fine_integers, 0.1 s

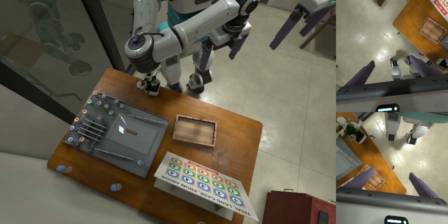R 343 -90 282, 0 0 -100, 0 100 0, 128. L 421 132 379, 0 0 -100, 0 -100 0, 128. Base. Camera 651 -467 852, -33 17 -93, 44 90 1
34252,-8975,28230,8,31411,11,12800,42078,13214,37897,-31414,-11,16,12800,0,0,0

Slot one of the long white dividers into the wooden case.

34192,-8929,28254,1,31416,0,12800,42018,13268,37923,-31420,-17,-1,12800,2894,-99,-637
